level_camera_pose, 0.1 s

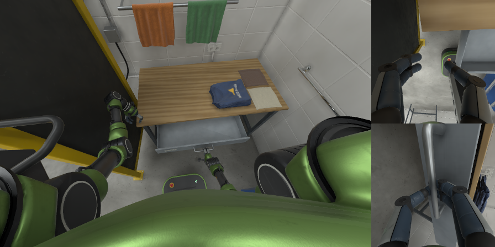R 164 1032 295, -11 55 83, -7 -84 54, 0, tips 0 -3 142, 12 -1 144, -12 0 143. L -373 811 446, -6 99 -13, 100 6 -1, 45, tips 0 32 146, 12 -31 147, -12 -31 146. Base. Head -8 62. Camera 1749, 0 88 47, 100 0 0
R541758324489555583493416554000t500500500i500500500m500500500 L407703361494599487600506499045t500500500i500500500m500500500 B500500500 E500500

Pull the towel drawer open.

R542758321489556582493417555000t500524484i500482489m500485491
